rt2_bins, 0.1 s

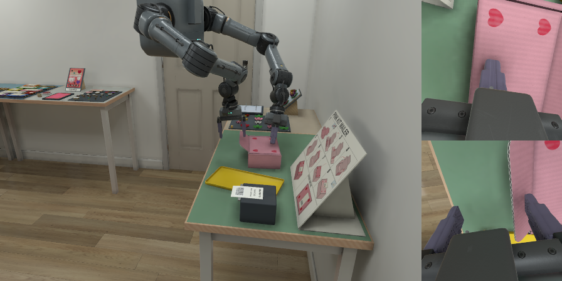R 335 -82 110, 9 4 -99, 93 36 10, 94. L 503 -17 83, 5 -44 -89, -95 -31 10, 0. Base. Camera 846 -1294 605, -42 83 -37, 89 45 -1

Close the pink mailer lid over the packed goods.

0 124 127 123 128 128 128 0 128 128 128 128 128 130 255 128 128 128
